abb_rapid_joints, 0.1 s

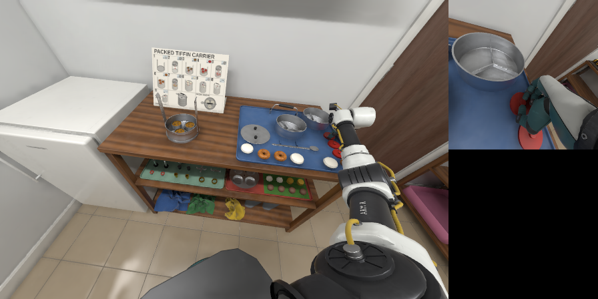R joints 38 62 47 35 -60 40, 417 -812 9, 15 6 -99, 32 -95 -1, 4, tips 17 33 106, 18 60 107, 6 43 68, -10 41 61, -21 40 55. Torso joints 233. Base. Head -25 40. Camera 135 -42 507, 60 -32 -73, -42 -91 5
MoveAbsJ [38.4,62.2,46.5,34.8,-60.3,40.2], vmax, fine, tool0;
g_MoveTo 3.5;
Set_thumb [17.4,32.9,105.9];
Set_index [18.2,59.5,107.3];
Set_middle [6.0,43.4,68.4];
Set_ring [-9.6,40.8,61.3];
Set_little [-21.3,39.7,55.4];
Set_torso [232.7];
Set_base [0.0,0.0,0.0];
Set_head [-25.1,40.0];

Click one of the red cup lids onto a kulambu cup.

MoveAbsJ [34.0,65.6,54.3,37.2,-64.0,45.0], vmax, fine, tool0;
g_MoveTo 2.1;
Set_thumb [17.4,32.8,105.1];
Set_index [18.3,58.2,106.7];
Set_middle [6.0,43.4,68.2];
Set_ring [-9.8,41.0,61.7];
Set_little [-21.2,40.4,55.1];
